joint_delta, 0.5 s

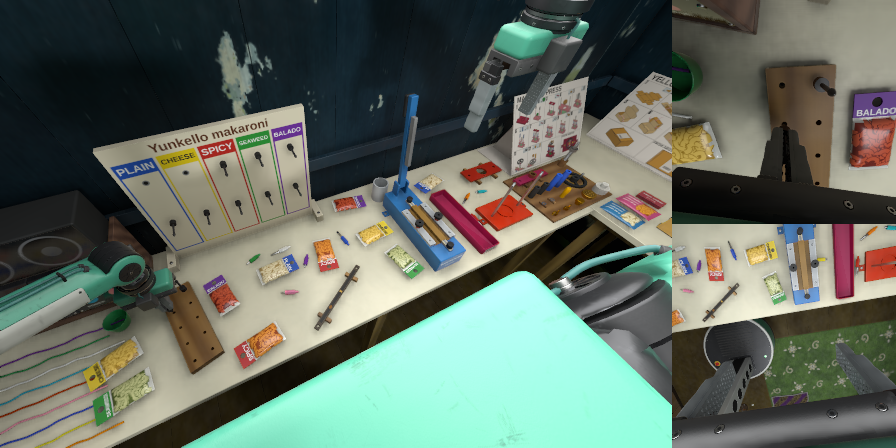R joints 14 112 7 119 119 -97 30, 395 -442 520, 0 0 -100, 1 -100 0, 110. L joints 65 44 -91 95 68 -74 -125, 574 242 64, 0 1 -100, -1 -100 -1, 4. Torso joints 700. Base. Camera 136 -22 746, 57 -28 -78, -43 -90 1

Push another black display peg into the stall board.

L541522523618397484602496 B500500500
